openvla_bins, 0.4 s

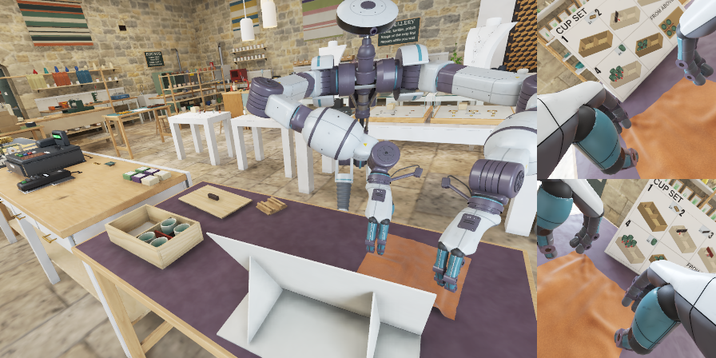R 325 185 796, 9 92 37, -50 36 -79, 42, tips 21 27 153, 30 90 155, 6 90 154. L 442 232 660, 9 93 36, 77 -29 57, 38, tips 21 -29 153, 30 -87 155, 6 -88 155. Base. Camera 1421, -11 -91 -39

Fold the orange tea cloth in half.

134 126 133 128 128 128 99 128 128 128 128 128 128 128 128 128 142 115 156 129 131 128 98 128 131 128 128 125 128 128 125 128 128 128 128
